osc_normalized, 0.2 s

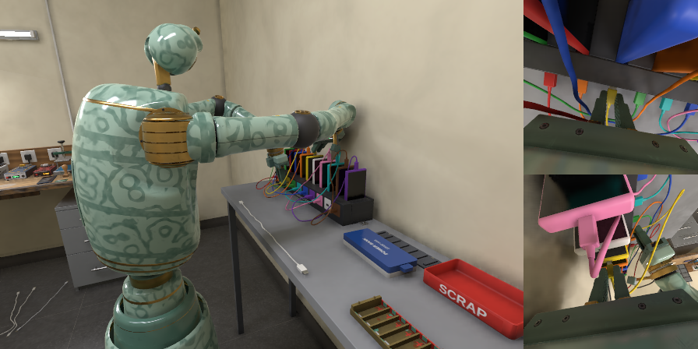R 641 108 194, 0 74 -67, -100 0 0, 11. L 544 218 51, 20 0 -98, 1 -100 0, 15. Base. Camera 62 -863 406, 33 91 -26, 94 -35 -4

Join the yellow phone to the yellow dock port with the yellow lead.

[-0.004, -0.001, -0.040, -0.013, 0.003, 0.000, 1.00, 0.047, 0.004, 0.002, 0.005, -0.017, 0.000, 1.00, 0.000, 0.000, 0.000]
